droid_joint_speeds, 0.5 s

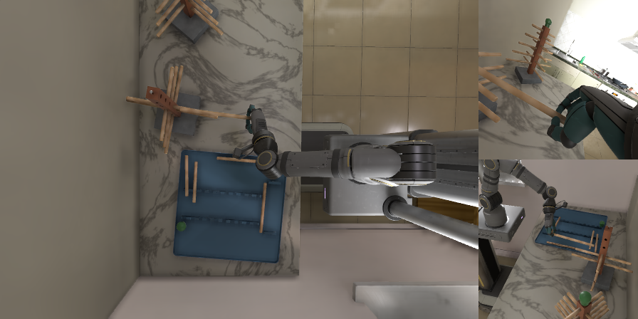R joints 20 14 20 115 115 -61 -39, 470 -149 220, 30 -19 -93, -15 -98 16, 1, tips 14 29 90, 16 47 91, 6 38 52. Torso joints 570. Base. Camera 519 -45 1106, -3 3 -100, -100 0 3

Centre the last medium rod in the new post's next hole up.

[-0.01, 0.09, -0.01, -0.11, -0.01, -0.04, -0.01, 1.00, 0.000, 0.000, 0.000, 0.000, 0.000, 0.000, 0.000, 0.000, 0.000, 0.000, 0.000, 0.000, 0.000]
